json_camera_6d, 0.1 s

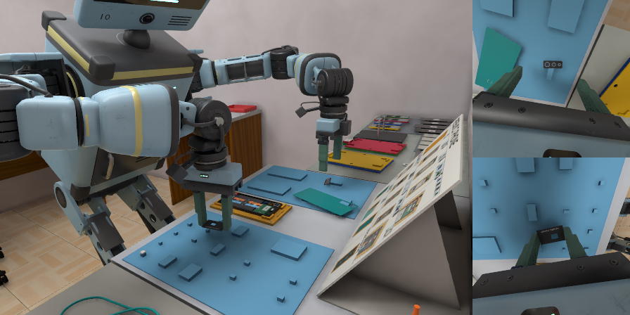R -43 127 611, 5 95 32, -92 -8 39, 45. L 257 9 835, 5 95 31, 58 -28 77, 100. Base. Camera 1098, -5 -95 -31
{"right": {"position": [-0.043, 0.127, 0.611], "rotation": [-0.397, 0.309, -0.864, -0.916, -0.084, 0.391], "gripper": 0.045}, "left": {"position": [0.257, 0.009, 0.835], "rotation": [-0.815, -0.142, 0.561, 0.577, -0.277, 0.768], "gripper": 0.100}, "base": [0.000, 0.000, 0.000]}

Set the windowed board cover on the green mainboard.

{"right": {"position": [-0.025, 0.120, 0.627], "rotation": [-0.648, 0.273, -0.711, -0.760, -0.168, 0.628], "gripper": 0.041}, "left": {"position": [0.258, 0.009, 0.835], "rotation": [-0.815, -0.140, 0.562, 0.577, -0.276, 0.769], "gripper": 0.100}, "base": [0.000, 0.000, 0.000]}
